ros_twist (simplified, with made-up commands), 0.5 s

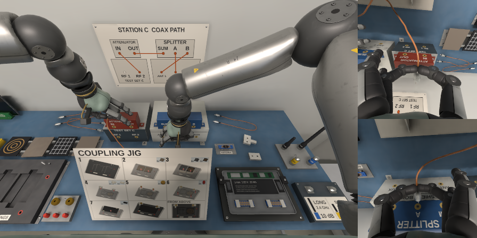R 478 1 118, 13 0 -99, -3 100 -1, 0, tips 0 -9 129, 23 78 145, 0 7 131, -23 78 145. L 493 269 241, 17 0 -99, 0 100 0, 0, tips 0 9 129, 23 -78 145, 0 -7 131, -23 -78 145. Base. Head 0 49. Camera 133 3 649, 66 0 -75, 0 -100 0

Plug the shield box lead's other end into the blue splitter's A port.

right_twist: {linear: {x: 0.000, y: 0.000, z: -0.144}, angular: {x: 0.00, y: 0.04, z: 0.00}}
right_gripper: {position: 0.000}
right_thumb: {thumb_x: 0.000, thumb_y: 0.013, thumb_z: -0.012}
right_index: {index_x: 0.000, index_y: -0.002, index_z: 0.000}
right_middle: {middle_x: 0.000, middle_y: -0.016, middle_z: -0.020}
right_ring: {ring_x: 0.000, ring_y: 0.000, ring_z: 0.000}
left_twist: {linear: {x: 0.001, y: 0.001, z: 0.000}, angular: {x: 0.00, y: 0.00, z: 0.00}}
left_gripper: {position: 0.000}
left_thumb: {thumb_x: 0.000, thumb_y: 0.000, thumb_z: 0.000}
left_index: {index_x: 0.000, index_y: 0.000, index_z: 0.000}
left_middle: {middle_x: 0.000, middle_y: 0.000, middle_z: 0.000}
left_ring: {ring_x: 0.000, ring_y: 0.000, ring_z: 0.000}
cmd_vel: {linear: {x: 0.000, y: 0.000}, angular: {z: 0.000}}
head: {pan: 0.00, tilt: 0.00}
